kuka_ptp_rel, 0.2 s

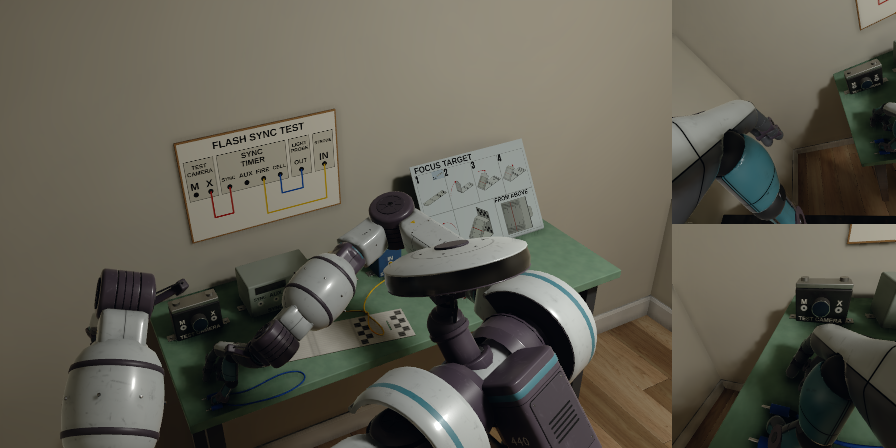R joints 130 17 -107 113 -143 73 -36, 717 193 13, 21 52 -83, 93 -37 1, 40, tips 23 17 145, 22 100 147, 9 55 93. L joints 110 79 -35 120 84 -98 37, 591 424 326, 0 0 -100, -100 0 0, 119, tips 22 14 152, 30 -130 154, 6 -130 154. Torso joints 293. Base. Camera -387 816 1162, 62 -61 -50, -72 -69 -6

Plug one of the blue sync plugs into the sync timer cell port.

R: PTP_REL {A1 -0.25, A2 0.04, A3 -0.15, A4 -0.31, A5 -0.27, A6 -0.29, A7 -0.09}
R: GRIP(37.9)
R: SET_thumb({thumb_x 0.5, thumb_y 2.3, thumb_z -3.0})
R: SET_index({index_x 1.2, index_y -1.9, index_z -3.0})
